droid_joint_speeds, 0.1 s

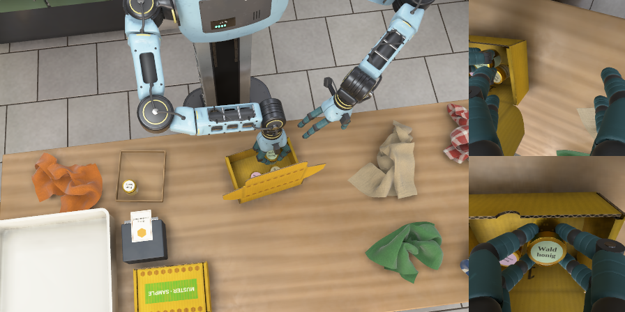R joints 73 15 -95 96 63 -82 -7, 436 18 71, 17 0 -98, -2 100 0, 16, tips 19 -16 129, 19 17 130, -19 19 131, -19 -19 131. L joints 72 64 -80 120 88 -75 -32, 416 179 150, 3 -27 -96, -6 96 -27, 112, tips 19 66 131, 19 -66 131, -19 -66 132, -19 66 131. Torso joints 787. Base. Camera 863 -200 1411, -32 7 -94, 27 96 -2

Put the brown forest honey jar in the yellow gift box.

[-0.08, -0.02, -0.05, -0.09, -0.08, 0.08, -0.02, 0.99, 0.000, 0.000, 0.000, 0.000, 0.000, 0.000, 0.000, 0.000, 0.000, 0.000, 0.000, 0.000, 0.00, 0.00, 0.00, 0.00, 0.00, 0.00, 0.00, 0.00, 0.000, 0.000, 0.000, 0.000, 0.000, 0.000, 0.000, 0.000, 0.000, 0.000, 0.000, 0.000, 0.000, 0.000, 0.000, 0.00]
